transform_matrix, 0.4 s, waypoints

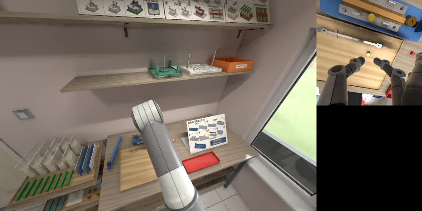R 640 0 122, 2 -3 -100, 22 -97 3, 23, tips 0 -24 176, 30 124 157, 0 22 178, -30 124 157. Base. Camera 25 131 886, 81 -25 -53, -29 -96 0
matrix: 0.975 0.223 0.020 0.640 0.223 -0.974 -0.027 0.000 0.014 0.030 -0.999 0.122; gripper: 0.023; thumb: 0.000 -0.024 0.176; index: 0.030 0.124 0.157; middle: 0.000 0.022 0.178; ring: -0.030 0.124 0.157
base: 0.000 0.000 0.000

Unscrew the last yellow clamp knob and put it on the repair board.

matrix: 0.984 -0.177 -0.004 0.723 -0.177 -0.984 -0.008 0.018 -0.002 0.008 -1.000 0.143
